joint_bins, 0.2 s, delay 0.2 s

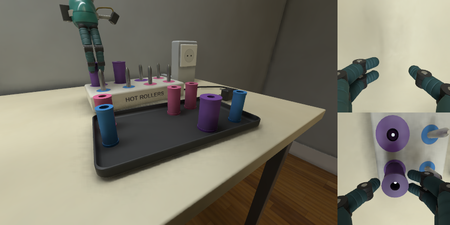R joints 114 40 -70 59 91 -96 -136, 637 -106 900, -1 0 -100, -100 0 1, 42, tips 0 -30 145, 12 29 147, -12 29 147. L joints 91 81 -43 115 -79 103 57, 454 269 950, 0 -2 -100, 100 0 0, 46, tips 0 32 146, 12 -31 147, -12 -31 147. Torso joints 385. Base. Head -33 24. Camera 173 -50 944, 77 -50 -41, -55 -84 0

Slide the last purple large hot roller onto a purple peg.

131 128 129 127 129 125 128 89 128 128 128 128 128 128 128 128 128 128 128 128 128 128 128 128 93 128 128 128 128 128 128 128 128 128 128 128 128 128 128 128
